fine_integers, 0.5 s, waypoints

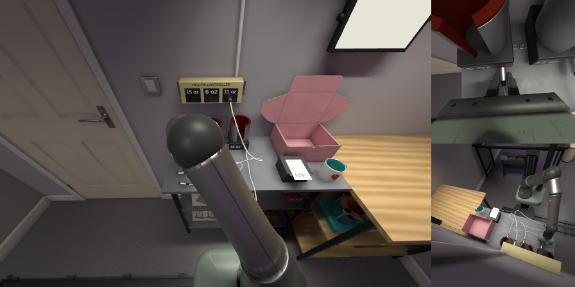R 589 285 886, 51 0 -86, 0 -100 0, 16. Base. Head -1 43. Camera 15 149 1470, 73 -1 -68, -1 -100 0
58917,28466,88616,30252,25,8347,1639,0,0,0,-148,7503

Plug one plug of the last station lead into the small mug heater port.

59971,28433,88648,30248,18,8360,35,0,-1,0,-172,7505
